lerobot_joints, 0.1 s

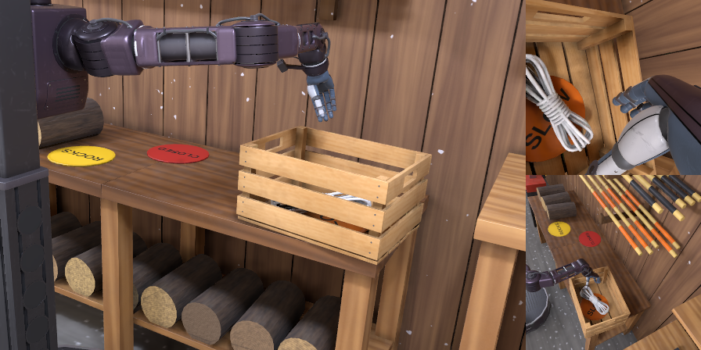R joints 115 75 -117 83 85 -65 -21, 489 -486 298, -15 -42 -89, 89 34 -30, 81, tips 13 -9 104, 18 87 105, 3 87 106, -11 87 102, -23 84 88. Torso joints 649. Camera -830 -994 615, 85 42 -32, 47 -88 7
{"j1.pos": 115.5, "j2.pos": 74.6, "j3.pos": -116.8, "j4.pos": 82.5, "j5.pos": 85.3, "j6.pos": -65.2, "j7.pos": -21.3, "grip.pos": 100, "thumb_x.pos": 12.9, "thumb_y.pos": -8.6, "thumb_z.pos": 103.5, "index_x.pos": 18.0, "index_y.pos": 87.3, "index_z.pos": 104.9, "middle_x.pos": 3.4, "middle_y.pos": 87.2, "middle_z.pos": 105.6, "ring_x.pos": -10.8, "ring_y.pos": 87.5, "ring_z.pos": 102.3, "little_x.pos": -23.3, "little_y.pos": 84.3, "little_z.pos": 87.7, "t1.pos": 649.0}

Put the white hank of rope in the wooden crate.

{"j1.pos": 115.3, "j2.pos": 74.4, "j3.pos": -116.8, "j4.pos": 82.3, "j5.pos": 85.4, "j6.pos": -65.1, "j7.pos": -21.3, "grip.pos": 100, "thumb_x.pos": 12.8, "thumb_y.pos": -8.6, "thumb_z.pos": 103.5, "index_x.pos": 18.1, "index_y.pos": 87.3, "index_z.pos": 105.1, "middle_x.pos": 3.4, "middle_y.pos": 87.4, "middle_z.pos": 105.6, "ring_x.pos": -10.8, "ring_y.pos": 87.6, "ring_z.pos": 102.3, "little_x.pos": -23.9, "little_y.pos": 86.5, "little_z.pos": 86.1, "t1.pos": 649.0}
